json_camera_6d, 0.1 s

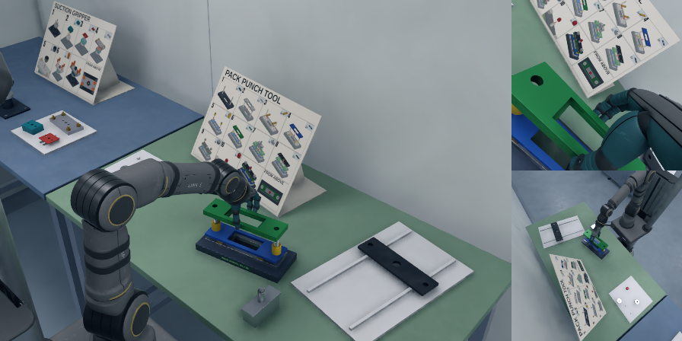R -26 114 1425, 2 83 56, 52 -49 70, 53, tips 13 6 105, 20 71 105, 6 72 105. Base. Camera 1013, -1 -83 -56
{"arm": {"position": [-0.026, 0.114, 1.425], "rotation": [-0.854, -0.282, 0.437, 0.520, -0.489, 0.700], "gripper": 0.053, "thumb": [0.013, 0.006, 0.105], "index": [0.020, 0.071, 0.105], "middle": [0.006, 0.072, 0.105]}, "base": [0.000, 0.000, 0.000]}

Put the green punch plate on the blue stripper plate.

{"arm": {"position": [-0.025, 0.121, 1.429], "rotation": [-0.854, -0.282, 0.437, 0.520, -0.490, 0.700], "gripper": 0.038, "thumb": [0.014, 0.027, 0.102], "index": [0.020, 0.061, 0.104], "middle": [0.005, 0.062, 0.103]}, "base": [0.000, 0.000, 0.000]}
